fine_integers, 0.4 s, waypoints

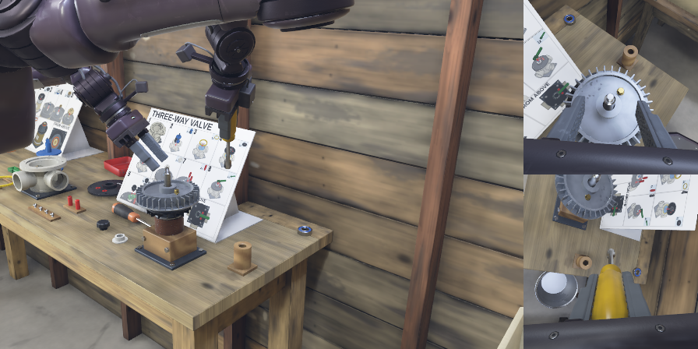R 461 -232 1148, 45 29 -85, 87 10 49, 26. L 493 -22 1035, 26 -60 -76, -92 -40 0, 58. Base. Camera -319 -720 1373, 83 44 -33, 48 -88 3
46076,-23198,114797,18451,22026,7920,2563,49295,-2230,103462,22039,-14428,8208,5829,0,0,0

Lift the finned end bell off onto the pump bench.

46183,-23816,114445,18517,21711,8100,0,49468,-2159,103382,22058,-14404,8208,5829,6,-23,-4
